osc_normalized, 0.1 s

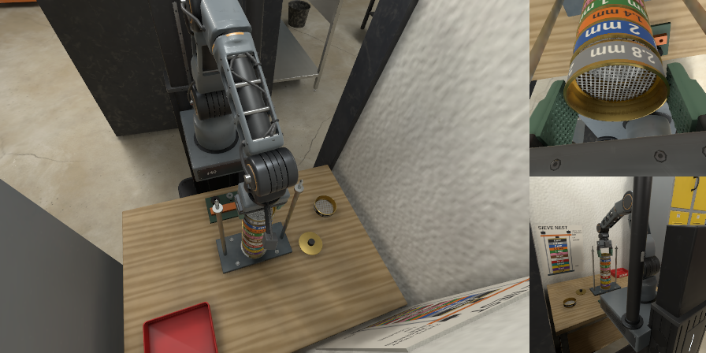R 435 26 286, -19 0 -98, -2 -100 0, 81. Base. Camera 689 -90 807, -52 25 -82, 33 94 8

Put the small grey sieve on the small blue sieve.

[0.000, 0.001, -0.007, 0.000, 0.000, 0.000, -0.52, 0.000, 0.000, 0.000]
